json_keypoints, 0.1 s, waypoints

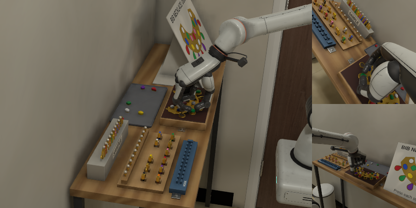R 486 74 888, -1 -1 -100, 91 41 -1, 0, tips 24 50 155, 26 80 157, 9 63 96, -15 59 85, -31 58 77. Base. Camera 338 1573 1685, 16 -87 -46, -98 -19 4
{"arm": {"points": [487.7, 75.3, 1007.8, 477.4, 70.1, 887.9, 495.6, 78.4, 887.7], "thumb": [24.5, 50.5, 155.0], "index": [25.9, 80.4, 157.3], "middle": [9.0, 62.6, 96.2], "ring": [-14.6, 58.8, 85.1], "little": [-31.0, 57.6, 77.0]}, "base": [0.0, 0.0, 0.000]}

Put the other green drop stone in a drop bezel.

{"arm": {"points": [487.7, 75.4, 1006.0, 477.4, 70.3, 886.1, 495.6, 78.5, 885.9], "thumb": [25.2, 52.8, 154.0], "index": [26.0, 78.8, 155.4], "middle": [9.0, 62.7, 96.5], "ring": [-14.8, 58.9, 85.2], "little": [-30.0, 57.5, 76.6]}, "base": [0.1, 0.0, 0.000]}
